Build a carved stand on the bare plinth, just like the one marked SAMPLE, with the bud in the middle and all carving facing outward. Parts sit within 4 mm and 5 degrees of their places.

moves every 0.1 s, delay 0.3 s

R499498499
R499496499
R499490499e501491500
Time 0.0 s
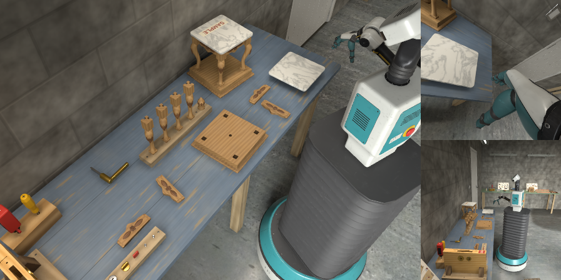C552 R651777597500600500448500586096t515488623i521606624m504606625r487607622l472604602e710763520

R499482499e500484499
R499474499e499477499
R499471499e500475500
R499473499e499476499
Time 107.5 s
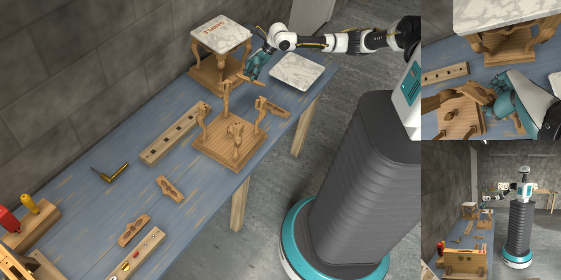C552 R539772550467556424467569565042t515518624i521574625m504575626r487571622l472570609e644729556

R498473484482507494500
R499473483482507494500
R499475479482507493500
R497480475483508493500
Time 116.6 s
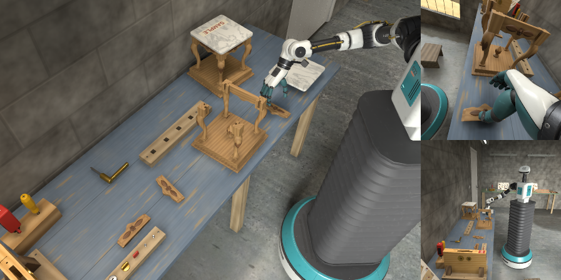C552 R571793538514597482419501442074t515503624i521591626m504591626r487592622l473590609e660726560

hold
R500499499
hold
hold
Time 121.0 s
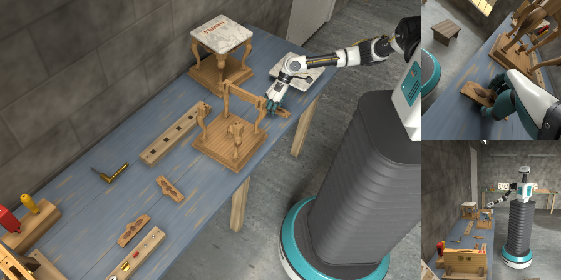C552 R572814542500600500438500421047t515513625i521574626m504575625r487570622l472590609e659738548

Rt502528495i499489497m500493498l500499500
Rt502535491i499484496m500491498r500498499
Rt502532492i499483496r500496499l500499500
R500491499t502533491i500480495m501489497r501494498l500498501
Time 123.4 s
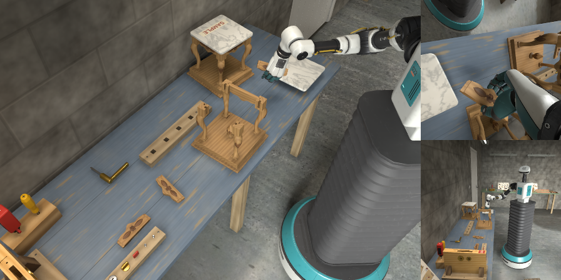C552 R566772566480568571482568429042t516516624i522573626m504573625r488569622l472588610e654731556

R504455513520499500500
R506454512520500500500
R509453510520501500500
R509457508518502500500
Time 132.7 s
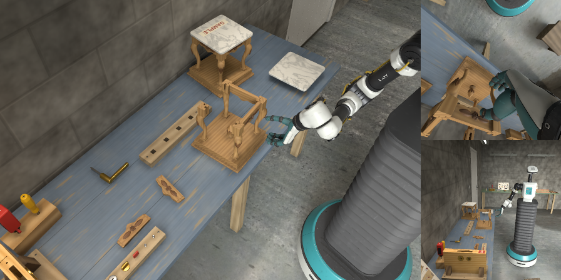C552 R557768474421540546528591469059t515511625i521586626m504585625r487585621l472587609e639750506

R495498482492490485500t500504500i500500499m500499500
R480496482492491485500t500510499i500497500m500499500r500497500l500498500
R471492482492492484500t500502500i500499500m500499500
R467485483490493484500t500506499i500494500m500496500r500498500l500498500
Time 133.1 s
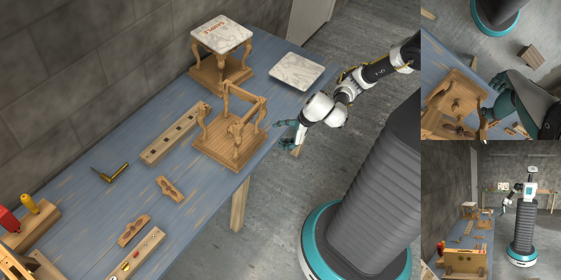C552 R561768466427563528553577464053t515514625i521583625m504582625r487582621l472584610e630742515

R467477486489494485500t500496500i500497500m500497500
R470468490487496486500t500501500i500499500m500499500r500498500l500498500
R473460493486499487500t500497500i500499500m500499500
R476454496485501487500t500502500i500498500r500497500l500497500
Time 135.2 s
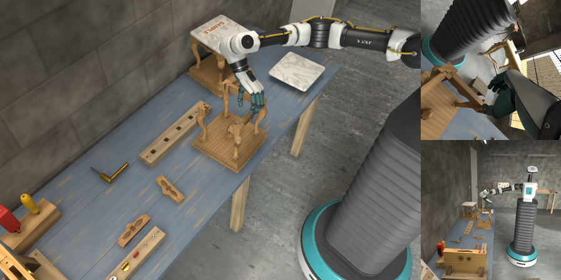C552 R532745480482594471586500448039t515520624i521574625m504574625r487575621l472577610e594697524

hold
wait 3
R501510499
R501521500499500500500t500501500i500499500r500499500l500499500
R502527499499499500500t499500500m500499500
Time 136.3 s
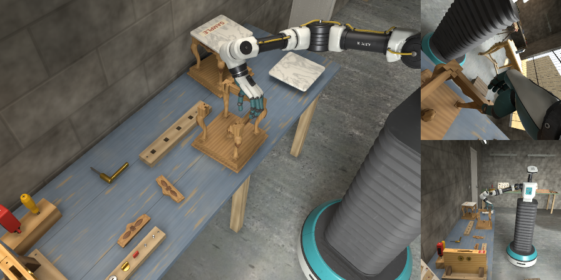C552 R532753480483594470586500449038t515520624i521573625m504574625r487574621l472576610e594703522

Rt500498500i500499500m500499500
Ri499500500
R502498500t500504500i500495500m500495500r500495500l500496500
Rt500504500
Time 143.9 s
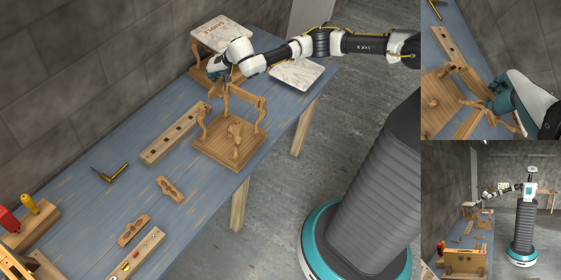C552 R507744514520595524407510535011t515532624i521560625m504556625r488553621l472556610e597706523

R500495500501513509500
R501496500501510507500
R501497499500506505500
R501498500500502502500
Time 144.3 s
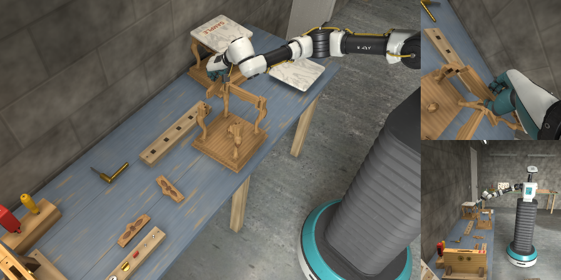C552 R506744515515596522411504545011t515532624i521560625m504556625r488553621l472556610e597707522

R501498500
hold
hold
hold
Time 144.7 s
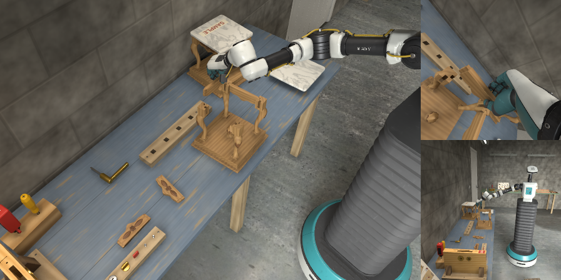C552 R506743515512597521414499551011t515532624i521560625m504556625r488553621l472556610e597708522

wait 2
R501509500499498500500
R501519500497497499500
R502521501
R502515500
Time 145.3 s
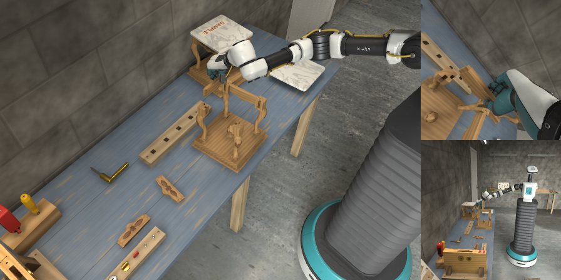C552 R506745515511597521414499550011t515532624i521560625m504556625r488553621l472556610e597708522

R503510501
R504505503
R505501504501500500500
R505500504502500500500
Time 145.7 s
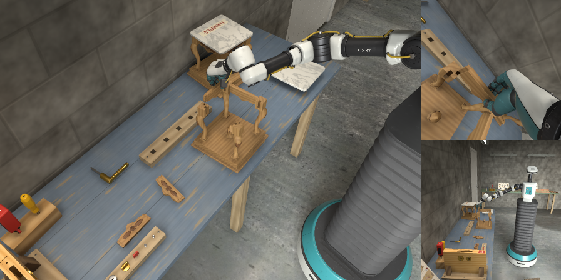C552 R506753515512597519413502549011t515532624i521560625m504556625r488553621l472556610e599711522

R503501502503500498500
R501501500503500497500
R500502497504500497500
R500501497504500497500
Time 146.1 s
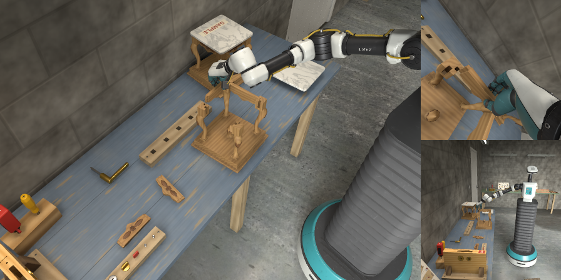C552 R507754517513597521413501549011t515532624i521560625m504556625r488553621l472556610e599710523

R500501496503500498500
R499501495503500499500
R500502495
R500502496
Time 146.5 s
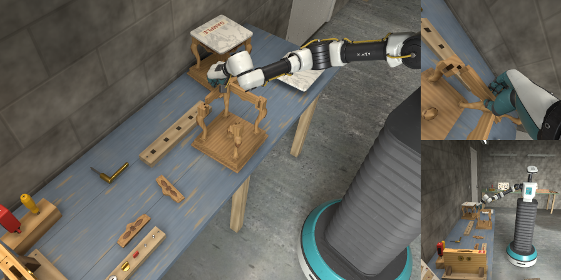C552 R507755516517595526413503549011t515532624i521560625m504556625r488553621l472556610e598717516

R500503498
R500503500
R500504501
R500504500
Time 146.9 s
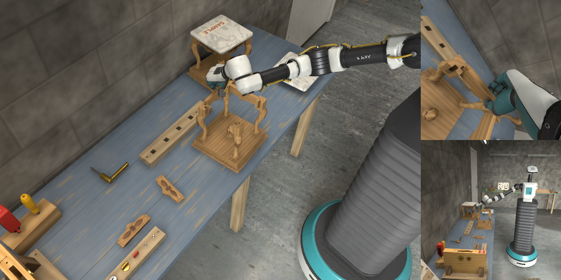C552 R506757515518595527413502549011t515532624i521560625m504556625r488553621l472556610e597720512

R501506499
R502506499
R503504499
hold
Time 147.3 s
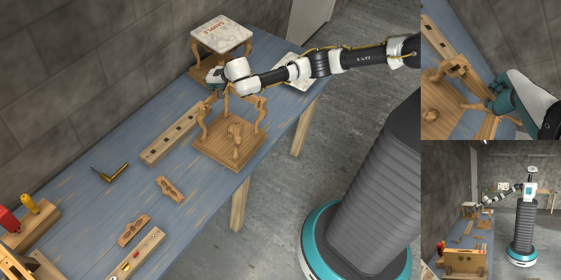C552 R506759515517595527413502549011t515531624i521560625m504556625r488553621l472556610e597721511

hold
hold
Rt499517495r500499500
hold
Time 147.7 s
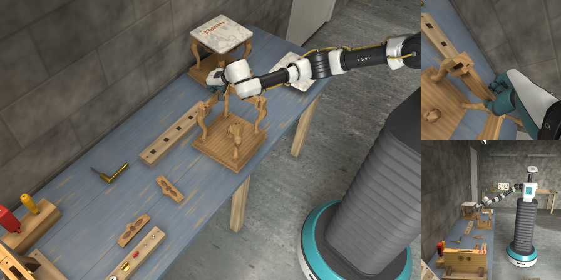C552 R506761515517595527413502549011t515531624i521560625m504556625r488553621l472556610e598721511

R501497500
hold
hold
R501498499
hold
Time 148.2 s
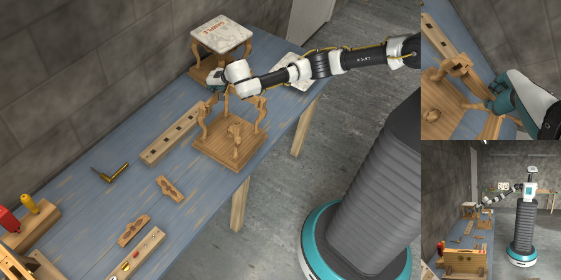C552 R506761515517595527413502549012t515531624i521560625m504556625r488554622l472556610e598721511

hold
Rt500509498i500495499m500497499
Rt500501500i500500501m500499500r500499500
Rt500498500i500502500m500502500r500502500l500502500
Rt500496500i500504500m500504500r500504500l500505500
Rt500491499i500511499m500512499r500515500l500516500
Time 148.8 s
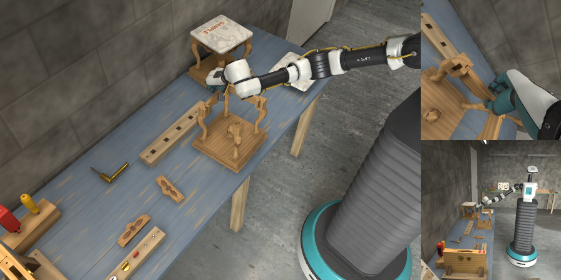C552 R506761515517595527413502549013t515530625i521560626m504556626r487553622l472556610e598721510

Ri500511500m500513500r500513500l500515500
Rt500496500i500506500
Rr500506500l501505499
hold
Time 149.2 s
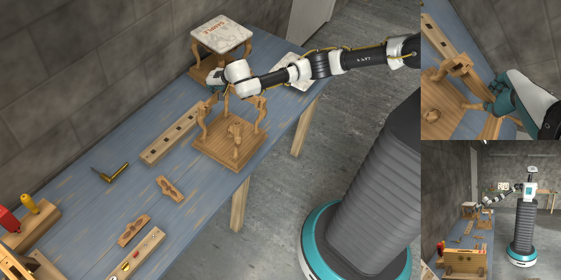C552 R506761515517595527413502549031t515523624i521570625m504567625r487565622l472569610e598721510

Rt500501500l500501500
R501491499
R501479499
R502471499t500498500i500502500m500503500r500503500l500502500
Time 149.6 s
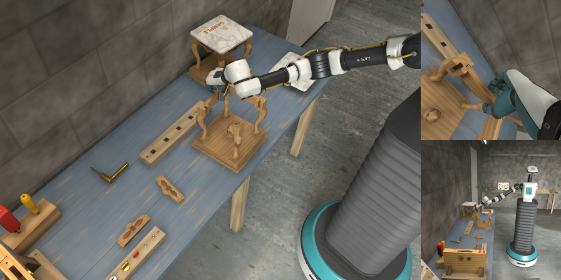C552 R506761515517595527413502549034t515522624i521571625m504571625r487571622l473574609e598721510

R503472499499501500500
R504478500499502500500t500495500i500505500m500505500r500505500l500505500
R504486499499502500500
R504493499499502500500t500494500i500506500m500505500r500506500l500506500
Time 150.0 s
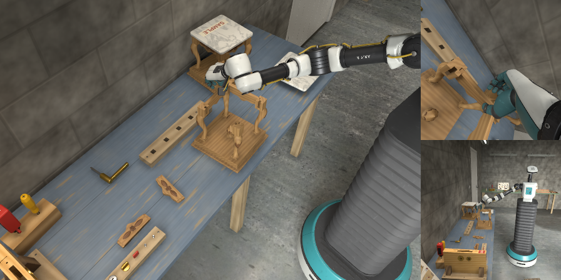C552 R506752515517595527413502549037t515521624i521573625m504573625r487573622l472575609e596717513

R503495499499502500500m500504500r500504500
R503495499500503501500t500494500i500506500m500506500r500506500l500506500
R504496498i500504500
R504496498499502501500t500494500i500506500m500506500r500506500l501503500
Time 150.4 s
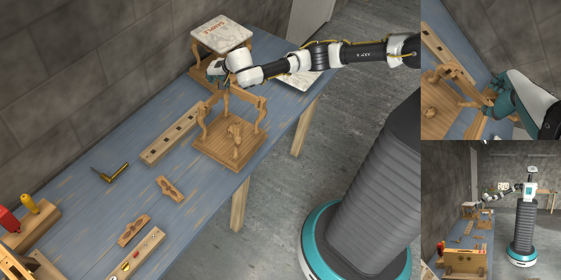C552 R507748515518595525414503552048t515515624i521579625m504578625r487579622l472581610e596715515

R504496499499502500500i500504500l501503500
R504496499499503500500t500494500i500505500m500506500r500506500l501503500
R504496498
R503496498499502501500t500494500i500506500m500506500r500505500l500505498
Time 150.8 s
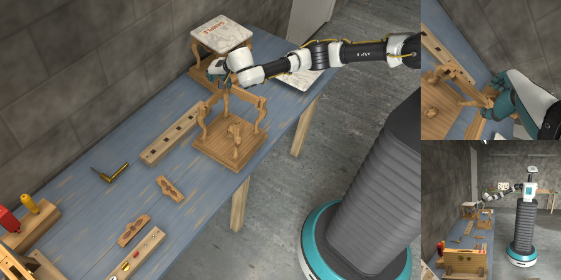C552 R508747514518595524416502555061t515509624i521585625m504585625r487586622l473587610e596715516

R503496499499502501500
R503496500i500503500
R503497500500501500500
R502498499
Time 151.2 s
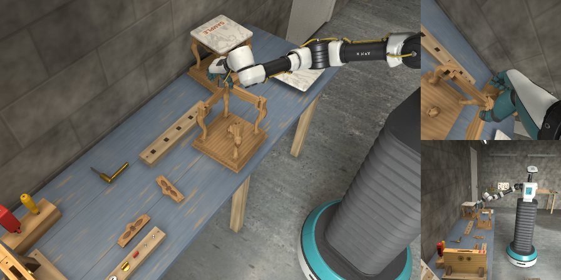C552 R509746514518596522418502557073t515503624i521591626m504591625r487591622l473590609e596714516

hold
hold
B500500501
B503496506
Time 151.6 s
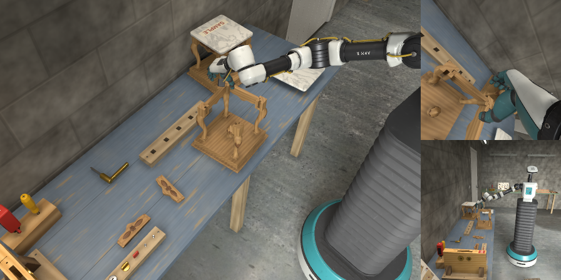C552 R509746514518596522419502558075t515502624i521592626m504592625r487592622l473590609e596714516

B509489517
B515482529
B521475541
B527469551
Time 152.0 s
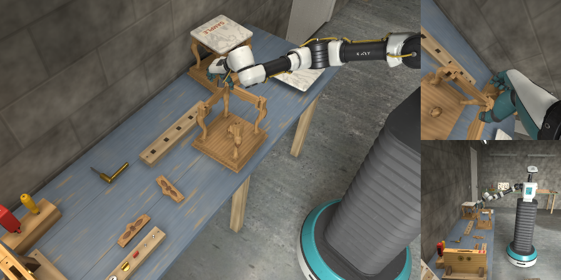C552 R506745510517596522417502556075t515502624i521592626m504592625r487592622l473590609e592714515

B532464560
B536460567
B539458572
B542456577
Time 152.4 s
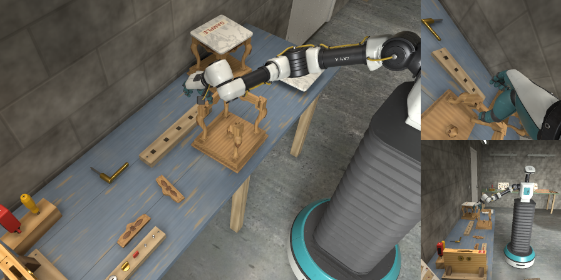C552 R480746484514596524410502543075t515502624i521592626m504592625r487592622l473590609e565714500

B542455578
B541455577
B540457574
B537460569
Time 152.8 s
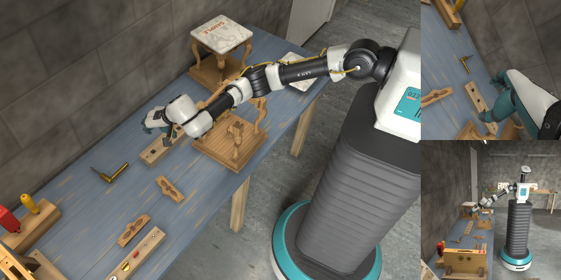C552 R450746437508596527402502522075t515502624i521592626m504592625r487592622l473590609e529714473

B533464562
B528468553
B522475542
B517481533
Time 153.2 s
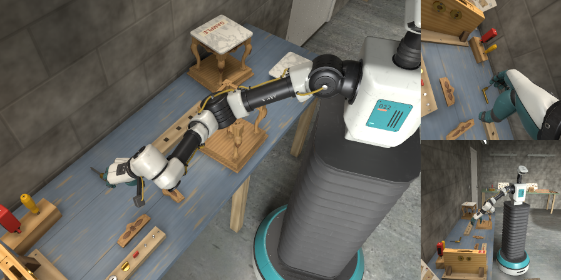C552 R432746388503596528400502501075t515502624i521592626m504592625r487592622l473590609e502714440

B510488521
B504494508
hold
hold
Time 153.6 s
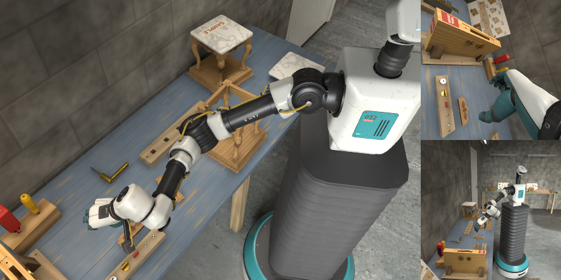C552 R428746363500596529400502491075t515502624i521592626m504592625r487592622l473590609e492713423

hold
hold
hold
hold
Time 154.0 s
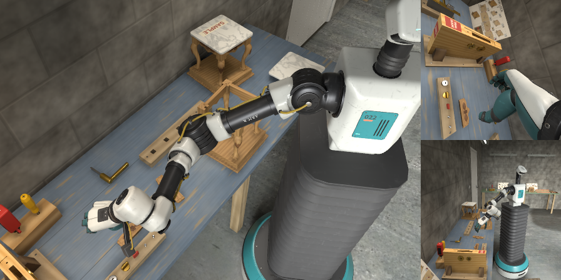C552 R428746364499596528400502490075t515502624i521592626m504592625r487592622l473590609e492714422

hold
hold
R502508505498504500500
R502521509496509501500
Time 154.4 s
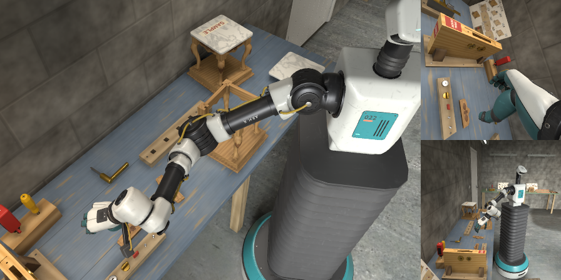C552 R427746363500596528400502490075t515502624i521592626m504592625r487592622l473590609e492714422

R502532513495513501500
R503537516494515501500
R503540519493516501500
R503540521493517502500
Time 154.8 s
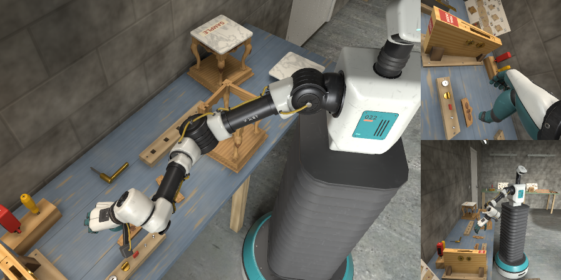C552 R428754366502597524400501501075t515502624i521592626m504592625r487592622l473590609e492715425

R503539523493517502500
R503539526494517502500
R502537528494517503500
R502536529494518503500
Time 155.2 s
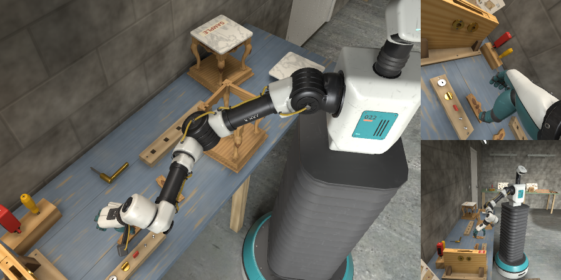C552 R428771374504599513403501525075t515502624i521592626m504592625r487592622l473590609e494719432

R502534530495517503500
R503530529496516503500
R503525526496513503500
R503518520497510502500
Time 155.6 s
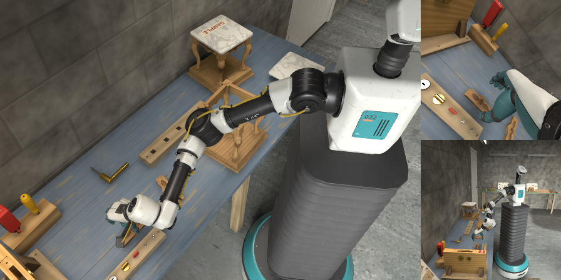C552 R429787385503600504412500547075t515502624i521592626m504592625r487592622l473590609e496722437

R502509511
R501502503500502501500
hold
hold
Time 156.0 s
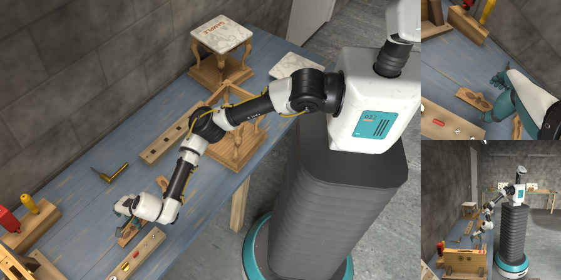C552 R429796394500600500420500560075t515502624i521592626m504592625r487592622l473590609e498724441

hold
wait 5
R500509500
R499521500
R500531499
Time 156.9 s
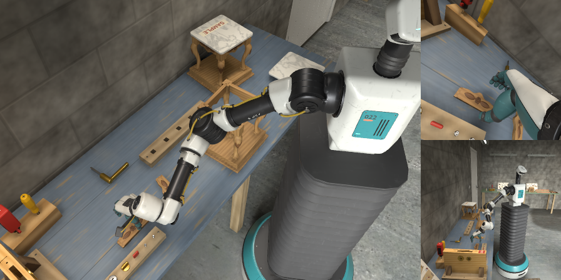C552 R429796393500600500420500560075t515502624i521592626m504592625r487592622l473590609e498724440

R500532498
R501529499
R501523500
R501512500
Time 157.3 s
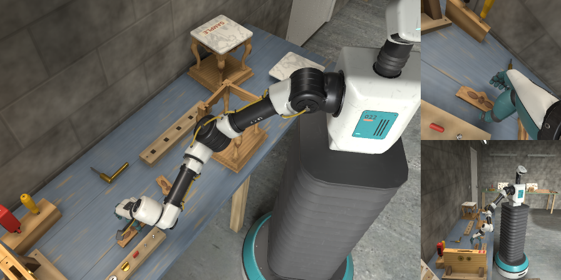C552 R428805393500600500420500560075t515502624i521592626m504592625r487592622l473590609e505733432

hold
hold
hold
Rt500505500i500496500m500495500r500496500l499496500
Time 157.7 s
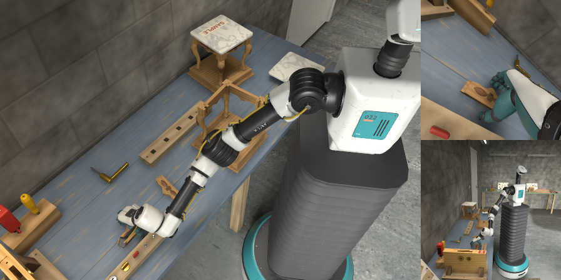C552 R428814393500600500420500560075t515502624i521592626m504592625r487592622l473590609e508736426

Rl499496500
Rt500505500i500496500m500495500r500496500l499497500
Rt500505500i500496500m500495500r500496500l499501499
Ri500496500m500495500r500495500l499503498
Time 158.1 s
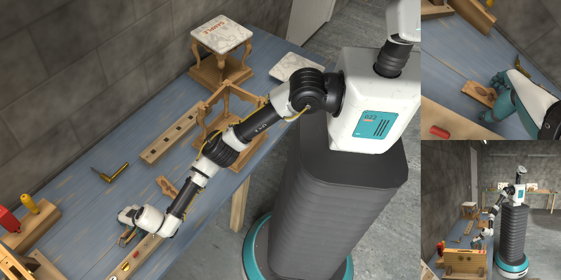C552 R428814393500600500420500560068t515505624i521589626m504588625r487589622l473585610e508736426

Rt500504500i500495500m500495500r500495500l499507498
Rt500504500i500495500m500495500r500495500l499508498
Rt500504500i500495500m500495500r500495500
Rt500504500i500495500m500495500r500495500
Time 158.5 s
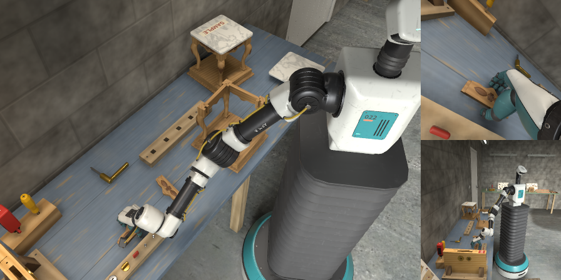C552 R428814393500600500420500560058t515510624i521584626m504583626r487583622l473583611e508736426

Rt500504500i500495500m500495500r500495500
Rt500504500i500495500m500494500r500495500
Rt500504500i500495500m500499500r500495500
Rt500499500i500494500r500494500
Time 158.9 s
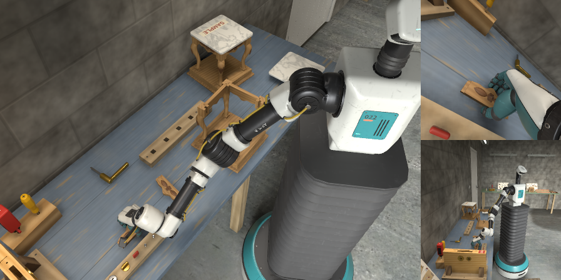C552 R428814393500600500420500560047t515515624i521578626m504577626r487577622l472590609e508736426

Rt500507499i500497499m500497499
Rt501520496i500491498m501493498
Rt503532492i499486496m501491497l500499500
R502490500t503533491i499484496m501490497r500495498
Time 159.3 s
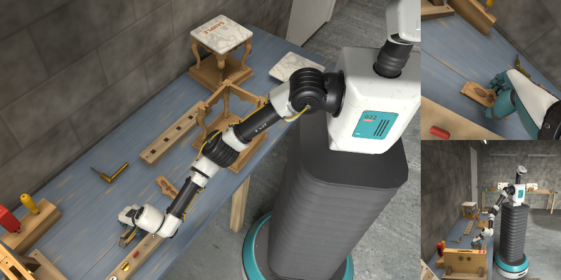C552 R428814393500600500420500560045t515514624i521574626m504576626r487571622l472590609e508736426

R501476500t502533491i499482496m500489497r500494498l500499500
R501467500501498499500m500488497l500498501
R502465500503495499500r501496499
R504472499507491498500m501489497
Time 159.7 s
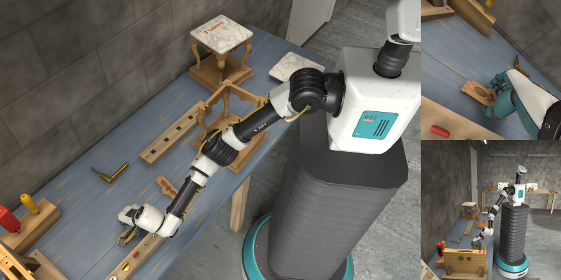C552 R428810393500600500420500560042t516517624i521574625m504575625r487570621l472589609e506734430

R504481497510487498500l500501500
R504488496511484497500
R505490496512484497500
R504490497513484498500
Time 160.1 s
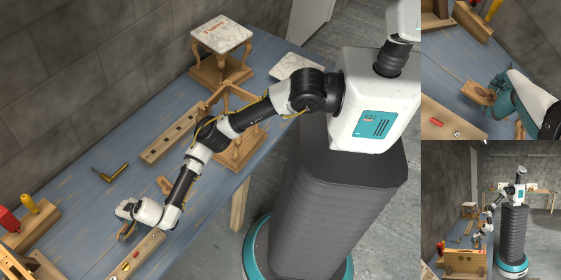C552 R429800393501600509413496550042t516517624i521574625m504574625r488570621l472587610e502729436

R505489497513484498500
R504488498512485498500
R504488498513485498500
R504488498513485498500
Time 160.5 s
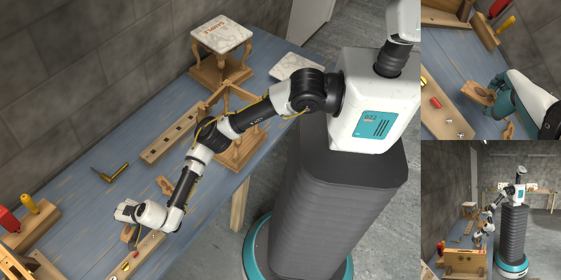C552 R430796392500596527404493527042t516517624i521574625m504574625r488570621l472588610e503730436

R504488497514485498500t500533491
R504487498514485498500
R504487498514486498500
R504486498515486498500
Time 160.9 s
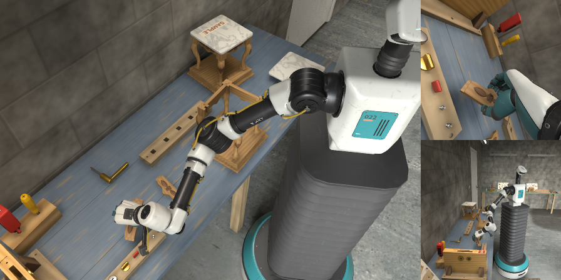C552 R431791392494589546400493502042t516517624i521574625m504574625r488570621l472588610e503731436

R504485498515486498500
R504484498515487498500
R504484499515487498500
R504484498516487499500
